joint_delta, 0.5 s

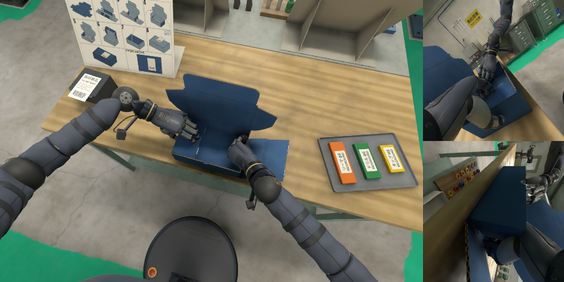R joints 23 39 -59 106 5 -30 -25, 528 -94 874, 78 -11 -61, 14 99 0, 0, tips 16 33 124, 22 46 124, 4 47 125, -13 48 122, -27 50 109. L joints 32 37 -42 87 101 -66 -73, 483 107 911, 0 -35 -94, 1 94 -35, 59, tips 15 -12 125, 21 -85 126, 4 -86 125, -12 -83 122, -27 -81 111. Torso joints 790. Base. Camera 254 -60 1527, 37 11 -92, 28 -96 -1

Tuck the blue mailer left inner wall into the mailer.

R496498503494492505501500t502514496i497491495m501496498r500498499l500500500 L583498397545343483664476t500492499i500507499m500507499r500507500l499503498 T499 B500500500
